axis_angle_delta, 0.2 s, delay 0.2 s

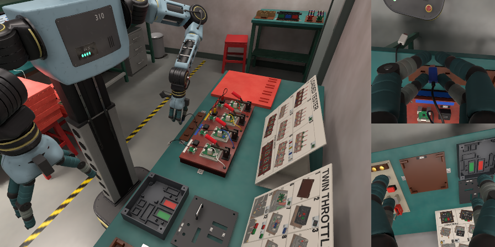R 418 -359 339, 0 0 -100, 0 100 0, 112, tips 19 -66 131, 19 66 131, -19 66 131, -19 -66 131. L 264 209 73, -6 -6 -100, -22 97 -4, 3, tips 18 10 131, 19 -10 131, -19 -13 132, -19 13 132. Base. Camera 787 -400 707, -48 60 -64, 81 59 -5

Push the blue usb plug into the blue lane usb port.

right position: 0.0 0.0 0.0
left position: 5.5 3.6 1.8; rotation: 0.30 -0.95 -0.10 19.2; thumb: 0.0 -0.1 0.0; index: 0.0 0.0 0.0; middle: 0.0 0.9 -0.3; ring: 0.0 -0.9 -0.2
base: 0.0 0.0 0.0
